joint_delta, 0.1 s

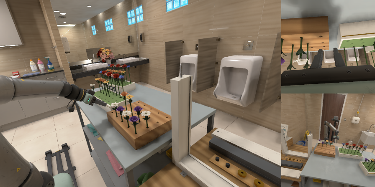R joints -52 -17 -5 126 -55 45 77, 407 200 257, 78 1 -63, -2 100 0, 28. Torso joints 254. Base. Camera 195 -524 566, 52 78 -35, 81 -58 -10

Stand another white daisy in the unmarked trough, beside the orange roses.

R501444464555473486495500 B500500500
